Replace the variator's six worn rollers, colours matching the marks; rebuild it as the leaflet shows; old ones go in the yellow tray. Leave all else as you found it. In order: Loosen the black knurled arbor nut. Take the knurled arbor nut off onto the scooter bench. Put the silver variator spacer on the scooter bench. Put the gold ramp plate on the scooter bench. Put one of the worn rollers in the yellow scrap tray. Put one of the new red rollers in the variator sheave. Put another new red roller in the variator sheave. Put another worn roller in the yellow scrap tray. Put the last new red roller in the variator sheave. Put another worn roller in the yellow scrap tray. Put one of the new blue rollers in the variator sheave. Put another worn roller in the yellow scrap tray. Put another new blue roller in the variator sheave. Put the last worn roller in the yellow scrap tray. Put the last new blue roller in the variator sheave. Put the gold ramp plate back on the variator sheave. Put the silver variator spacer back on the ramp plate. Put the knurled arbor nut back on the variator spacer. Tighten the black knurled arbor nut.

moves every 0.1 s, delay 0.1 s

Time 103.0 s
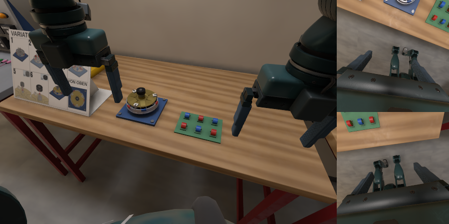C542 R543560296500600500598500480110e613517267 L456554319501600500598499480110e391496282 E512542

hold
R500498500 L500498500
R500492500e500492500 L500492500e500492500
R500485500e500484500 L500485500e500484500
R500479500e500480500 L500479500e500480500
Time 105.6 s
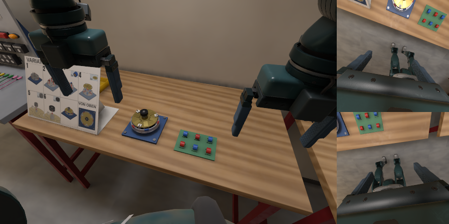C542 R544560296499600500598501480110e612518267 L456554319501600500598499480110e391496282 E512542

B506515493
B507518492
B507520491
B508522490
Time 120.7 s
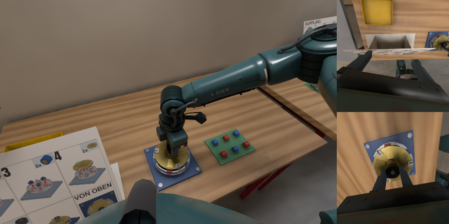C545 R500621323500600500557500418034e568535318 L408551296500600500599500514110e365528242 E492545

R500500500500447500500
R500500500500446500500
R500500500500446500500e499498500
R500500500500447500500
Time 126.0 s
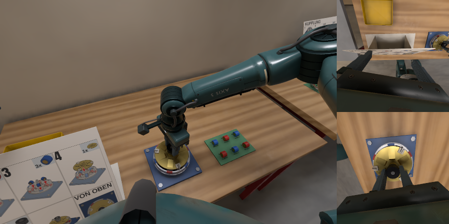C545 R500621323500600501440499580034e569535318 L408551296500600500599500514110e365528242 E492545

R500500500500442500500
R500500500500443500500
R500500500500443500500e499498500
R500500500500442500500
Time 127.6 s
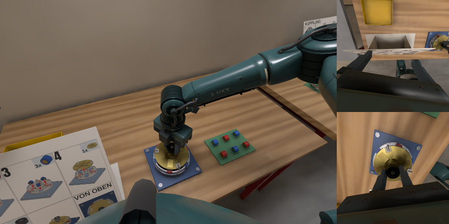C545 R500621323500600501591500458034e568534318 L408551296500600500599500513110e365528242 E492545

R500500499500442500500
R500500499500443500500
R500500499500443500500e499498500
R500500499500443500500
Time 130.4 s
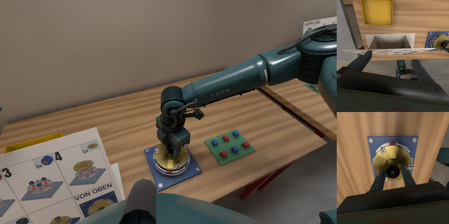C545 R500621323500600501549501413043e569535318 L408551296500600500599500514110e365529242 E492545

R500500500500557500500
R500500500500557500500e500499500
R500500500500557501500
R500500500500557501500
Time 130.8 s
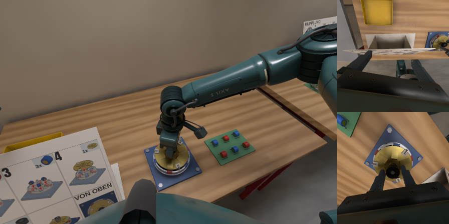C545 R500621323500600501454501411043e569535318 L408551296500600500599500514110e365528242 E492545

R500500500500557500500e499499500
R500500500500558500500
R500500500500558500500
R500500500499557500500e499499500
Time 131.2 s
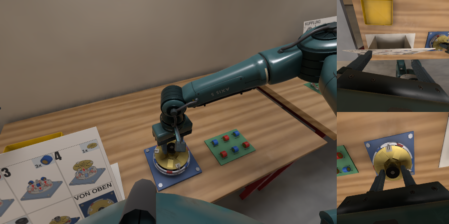C545 R500621323499600501405500468043e569534318 L408551296500600500599500514110e365528242 E492545

R500500500500557500500
R500500500500557500500
R500500499500557500500e500499500
R500500500500557500500
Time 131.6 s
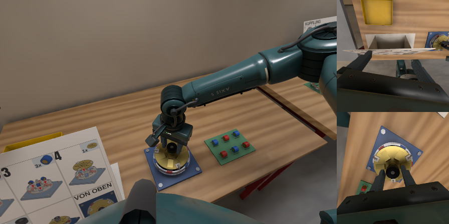C545 R500621323500600501421499562043e569534318 L408551296500600500599500514110e365528242 E492545

R500500500500553500460
R500500500500533500460
R500500500500511500461
hold
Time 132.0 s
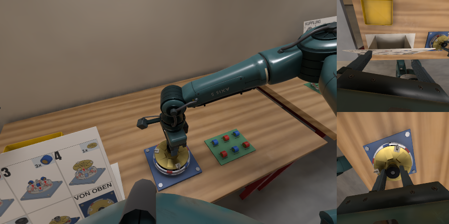C545 R500621323500600501472499596035e569535318 L408551296500600500599500514110e365528242 E492545

R500500500500496500500
R500500500500476500500e499498500
R500500500500454500500
R500500500500444500500
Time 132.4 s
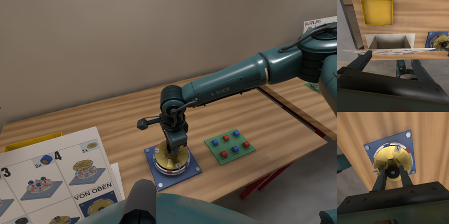C545 R500621323500600501449499586035e568534318 L408551296500600500599500514110e365528242 E492545

R500500500500442500500
R500500500500443500500e499498500
R500500500500443500500
R500500500500443500500
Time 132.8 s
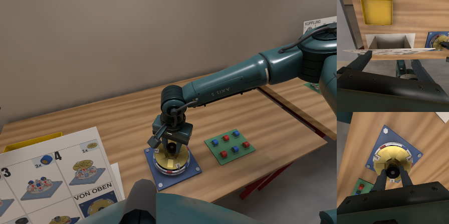C545 R500621323499600501403499526035e569534318 L408551296500600500599500514110e365528242 E492545

R500500500500443500500
R500500500500442500500
R500500500500442500500e498498500
R500500500501443500500
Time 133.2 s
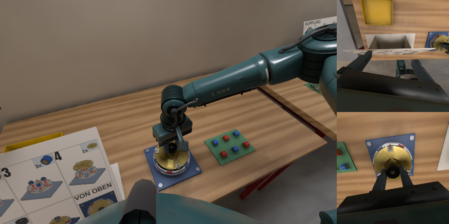C545 R500621323499600500425500433035e569534318 L408551296500600500599500514110e365528242 E492545

R499500500501443500500
R499500500500443500500
R499500500501443500500
R499500500501443500500e499497500
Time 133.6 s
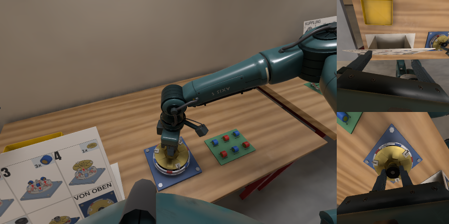C545 R500620323499600500492500400035e569535318 L408551296500600500599500514110e365528242 E492545

R499500500501442500500
R499500500501442500500
R499500500500443500500
R499500500500443500500
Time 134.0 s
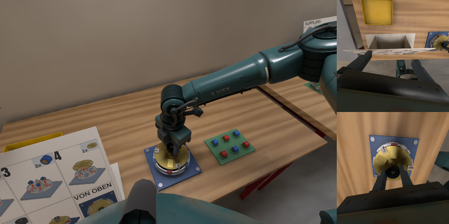C545 R500620323500600500579500439035e569534318 L408551296500600500599500514110e365528242 E492545

R500500500500442500500e500498500
R500500500500442500500
R500500499500443500500
R500500500500443500500
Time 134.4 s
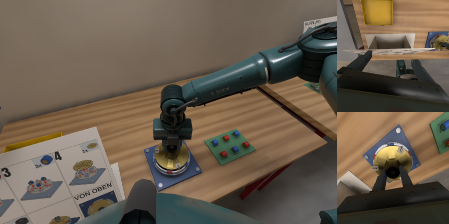C545 R500620323500600500597500523035e569535318 L408551296500600500599500514110e365528242 E492545

R500500500500443500500
R500500500500443500500e499497500
R500500500500447500500
R500500500500467500500
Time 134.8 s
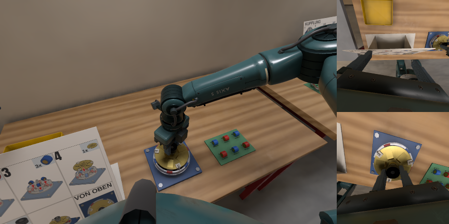C545 R500620323500600500554500584035e569534318 L408551296500600500599500514110e365528242 E492545

hold
R500501500500498500500
hold
hold
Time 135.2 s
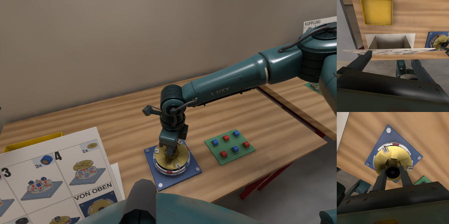C545 R500620323500600500528500596035e569534318 L408551296500600500599500514110e365528242 E492545

R500501500500500500510
R500501500500500500508
hold
R500500500
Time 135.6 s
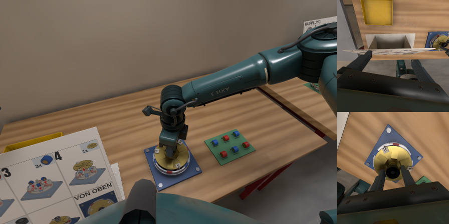C545 R500621323500600500528500596043e568535318 L408551296500600500599500514110e365528242 E492545

R500499500500504500500
R500499500500525500500
R500500500500546500500
R500501500500555500500e500499500
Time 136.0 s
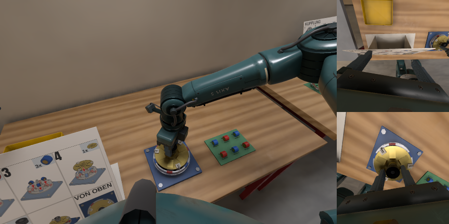C545 R500621323500600500560500580043e569535318 L408551296500600500599500514110e365528242 E492545

R500500500500557500500
R500499500500557500500
R500500500500557500500
R500500500500558500500e499499500
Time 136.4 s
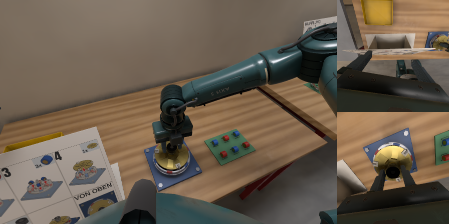C545 R500620323500600500599500516043e569535318 L408551296500600500599500514110e365528242 E492545

R500500500500558500500
R500500500500557501500
R500500500500557500500e500498500
R500500500500557500500
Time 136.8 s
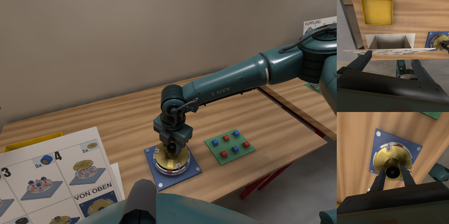C545 R500620323499600500575500433043e569535318 L408551296500600500599500514110e365528242 E492545

R500500500500557500500
R500500499500557500500
R500500500500557500500e499498500
R500500500500557500500
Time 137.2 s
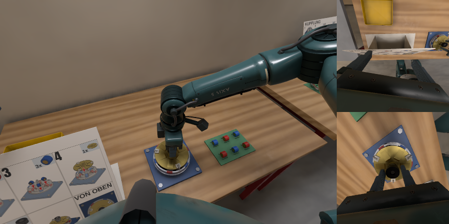C545 R500621323500600500485500401043e569535318 L408551296500600500599500514110e365528242 E492545

R500500500500557500500
R500500500500557500500
R500500500500557500500e499498500
R500500500500557500500
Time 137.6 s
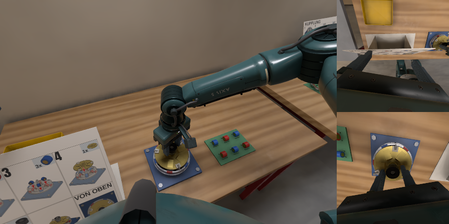C545 R500621323500600500415500448043e569534318 L408551296500600500599500514110e365528242 E492545

R500500500500557500500
R500500500500557500500e499499500
R500500500500557500500
R500500500500557500500
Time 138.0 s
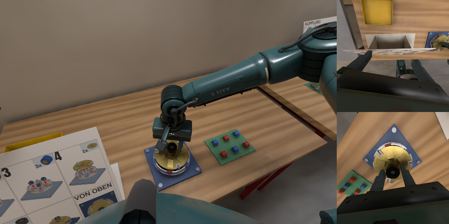C545 R500620323500600501405499533043e569534318 L408551296500600500599500514110e365528242 E492545

R500500500500558500500e499499500
R500500500500558500500
R500500500500553500460
R500500500500533500460
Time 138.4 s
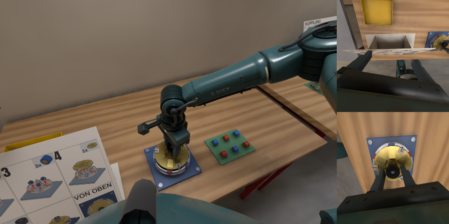C545 R500620323500600501463499593037e568534318 L408551296500600500599500514110e365528242 E492545

R500500500500511500463
hold
R500500500500496500500
R500500500500475500500e499498500
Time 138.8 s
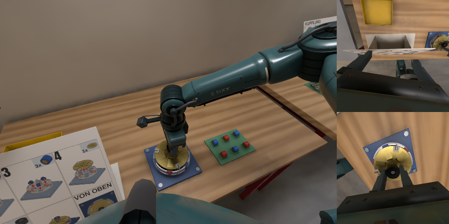C545 R500620323500600501472499596035e568534318 L408551296500600500599500514110e365528242 E492545

R500500500500453500500
R500500500500445500500
R500500500500443500500
R500500500500443500500e499499500
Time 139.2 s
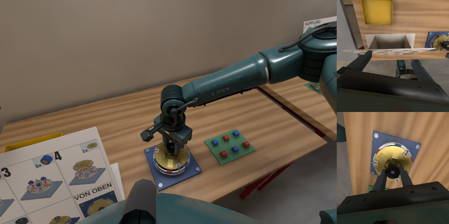C545 R500620323500600501412499547035e569534318 L408551296500600500599500514110e365528242 E492545

R500500500500443500500
R500500500500443500500
R500500500500443500500
R500500500500442500500
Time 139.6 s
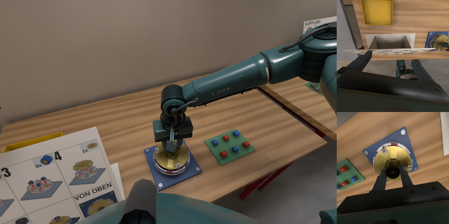C545 R500620323499600500408500462035e569534318 L408551296500600500599500514110e365528242 E492545

R500500500500442500500e498498500
R499500500501443500500
R499500500501443500500
R499500500500442500500
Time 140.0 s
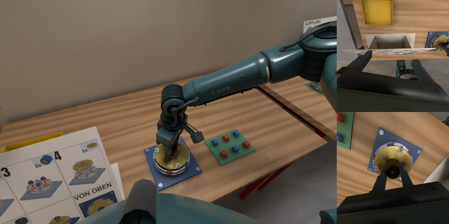C545 R500620323499600500471500404035e569534318 L408551296500600500599500514110e365528242 E492545

R499500500501442500500
R499500500501443500500e499499500
R499500500500443500500
R499500500500443500500
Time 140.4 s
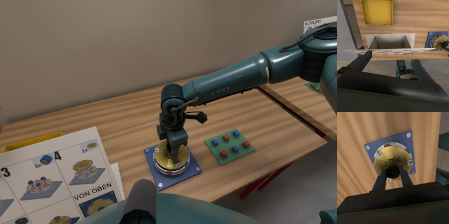C545 R500620323500600500546500411035e569534318 L408551296500600500599500514110e365528242 E492545

R499500500501442500500e500497500
R499500499500443500500
R499500499500443500500
R500500499500443500500
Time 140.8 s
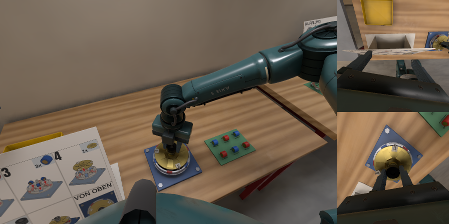C545 R500620323500600501599500489035e569534318 L408551296500600500599500514110e365528242 E492545

R500500499500442500500
R500500499500442500500e500498500
R500500499500443500500
R500500499500443500500
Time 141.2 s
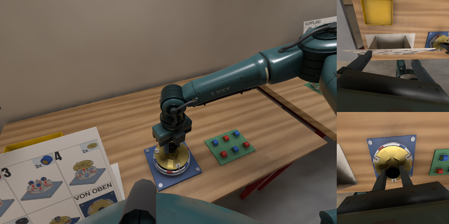C545 R500620323500600501579500562035e569535318 L408551296500600500599500514110e365528242 E492545

R500500499500447500500
R500500500500467500500
R500501500500488500500
hold
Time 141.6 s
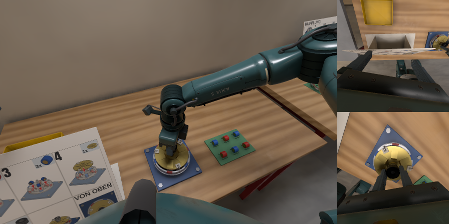C545 R500620323500600501528500596035e569535318 L408551296500600500599500514110e365528242 E492545

hold
R500501500500501500510
R500501500500501500508
hold
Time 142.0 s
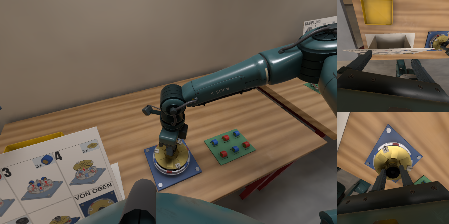C545 R500620323500600500528500596045e569535318 L408551296500600500599500514110e365528242 E492545

hold
R500499500500504500500
R500499500500524500500e499498500
R500500500500545500500
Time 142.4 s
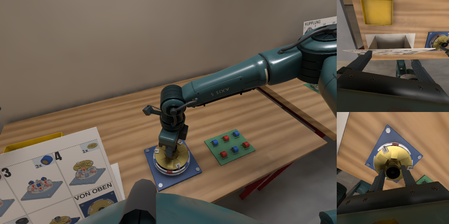C545 R500620323500600500535500594043e569535318 L408551296500600500599500514110e365528242 E492545

R500500500500554500500
R500500500500556500500e499499500
R500500500500556500500
R500500500500556500500
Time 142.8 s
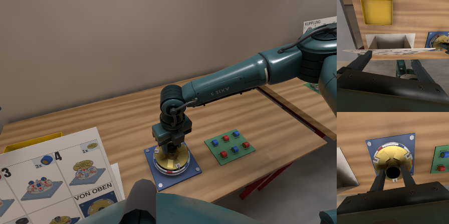C545 R500620323500600500596500528043e569535318 L408551296500600500599500514110e365528242 E492545

R500500500500557501500e499499500
R500500500500557501500
R500500500500556500500
R501500500500556500500
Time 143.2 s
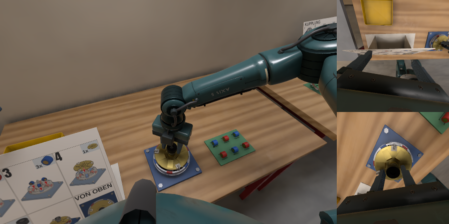C545 R500621323499600500589501454043e569535318 L408551296500600500599500514110e365529242 E492545

R500500500500556500500e498499500
R500500500500556500500
R500500500500556500500
R500500500500556500500e499499500
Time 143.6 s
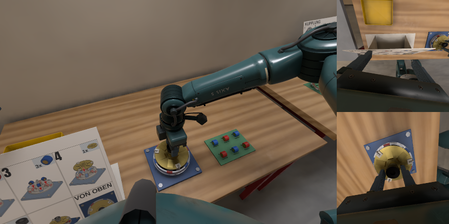C545 R500620323500600501512501401043e569535318 L408551296500600500599500514110e365528242 E492545

R500500500500557500500
R500500500500557500500
R500500500500556500500e500498500
R500500500500556500500
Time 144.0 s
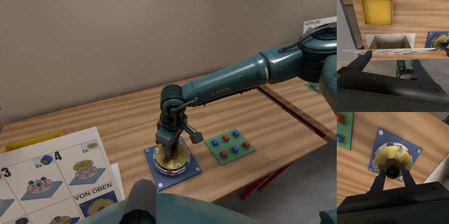C545 R500620323500600500440500420043e569534318 L408551296500600500599500514110e365528242 E492545

R500500500500556500500
R500500500500556500500e499500500
R500500500500556500500
R500500500500556500500
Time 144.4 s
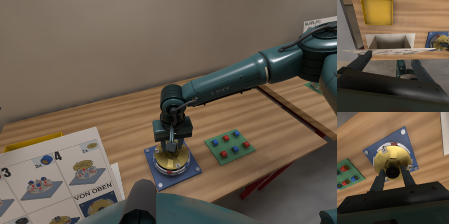C545 R500620323500600500400500505043e568534318 L408551296500600500599500514110e365528242 E492545

R500500500500556500500e500498500
R500500500500556500500
R500500500500556500500
R500500500500553500460e499500500
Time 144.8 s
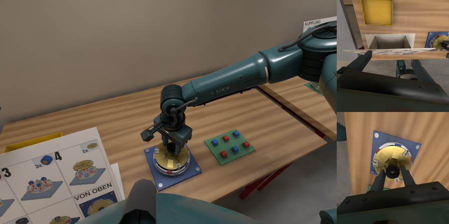C545 R500620323500600500438499579043e569534318 L408551296500600500599500514110e365528242 E492545

R500500499500532500460
R500500499500511500460
R500500500
R500500500500496500500
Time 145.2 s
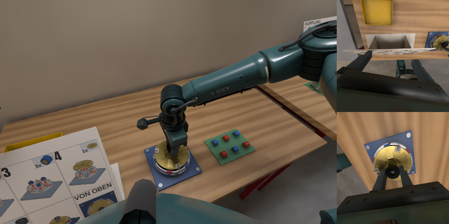C545 R500620323500600501464499593034e568534318 L408551296500600500599500514110e365528242 E492545

R500500500500475500500
R500500500500454500500
R500500500500446500500e500498500
R500500500500444500500
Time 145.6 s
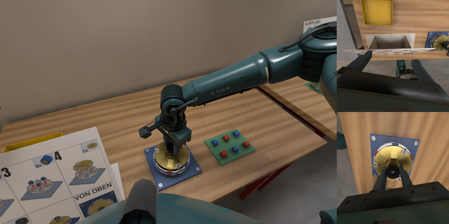C545 R500620323500600500419500558034e568534318 L408551296500600500599500513110e365528242 E492545

R500499500500444500500
R500499500500444500500
R500499500500443500500
R500499500500443500500e498499500
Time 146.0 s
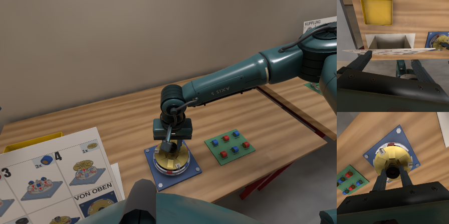C545 R500620323500600500403500476034e569535318 L408551296500600500599500514110e365528242 E492545

R500499500500444500500
R500499500500444500500
R500499500500444500500
R499498500500444500500e499497500
